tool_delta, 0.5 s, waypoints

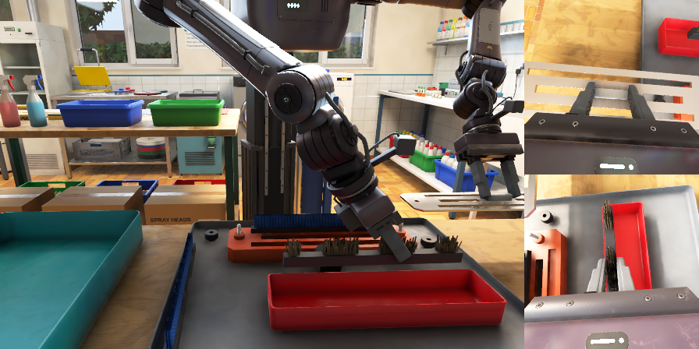R 210 270 466, 58 81 4, 5 1 -100, 15. L 471 239 630, 2 79 -61, -100 0 -4, 49. Base. Camera 366, 0 31 95, 100 0 0

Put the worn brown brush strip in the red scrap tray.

R501522512499500500485 L500500499500500500490
